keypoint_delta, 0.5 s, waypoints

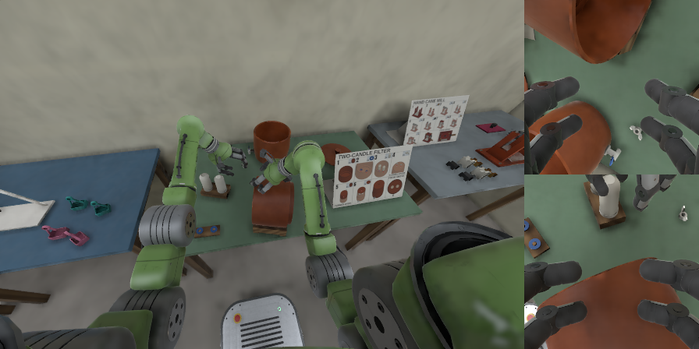R -9 534 427, -54 78 33, 47 -5 88, 41, tips 18 -29 130, 18 28 130, -18 28 130, -18 -28 130. L -106 556 507, 48 86 14, -84 50 -20, 53, tips 18 34 147, 18 -35 147, -18 -34 147, -18 35 147. Base. Head -10 50. Camera 807, 0 77 64, 100 0 0

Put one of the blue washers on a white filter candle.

R421520481502505476490502491t500499501i500500500m500500500r500500500 L460510505527494501482483575t500500500i500500500m500500500r500500500 B500500500
